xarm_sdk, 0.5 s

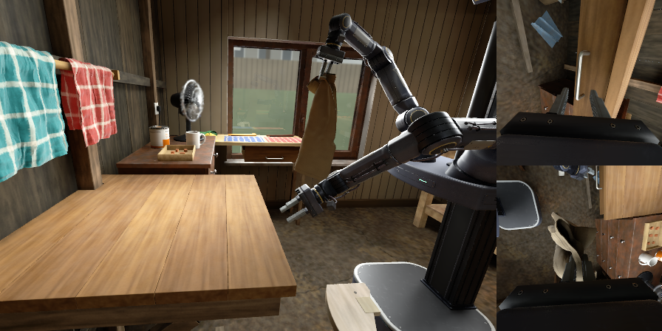R 508 -239 1251, 21 1 -98, 98 1 21, 10. L 710 90 746, 82 1 -57, 57 1 82, 41. Base. Camera 926 845 1156, -8 -96 -28, -100 8 4
right.set_servo_cartesian([508.1, -239.2, 1251.2, 168.0, -0.2, 90.4])
right.set_gripper_position(80)
left.set_servo_cartesian([709.6, 90.2, 745.7, 125.1, 0.2, 90.9])
left.set_gripper_position(319)
base.move(0.0, 0.0, 0.0)

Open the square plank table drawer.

right.set_servo_cartesian([507.8, -238.4, 1252.3, 168.0, -0.2, 90.4])
right.set_gripper_position(45)
left.set_servo_cartesian([709.8, 89.8, 746.5, 125.1, 0.1, 90.8])
base.move(-0.1, 0.1, 0.0)
